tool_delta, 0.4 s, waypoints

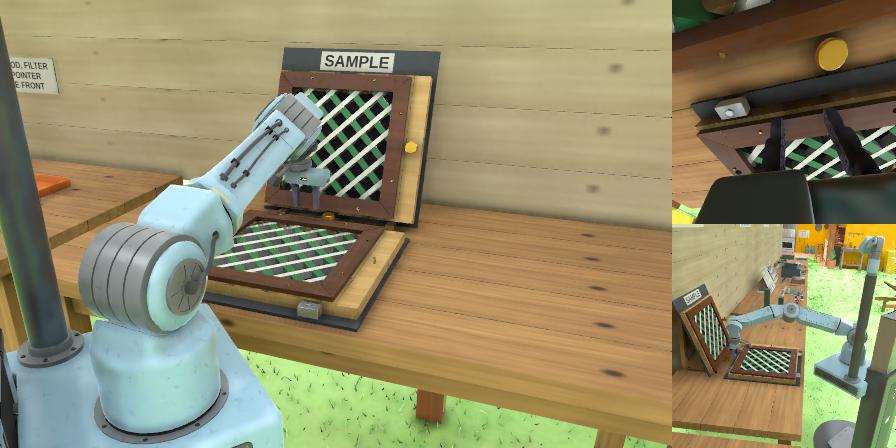R -92 450 1271, 2 100 5, 94 0 -34, 40. Base. Camera 524, 0 37 93, 100 0 0

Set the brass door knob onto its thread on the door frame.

R546537510500523501500 B500500500
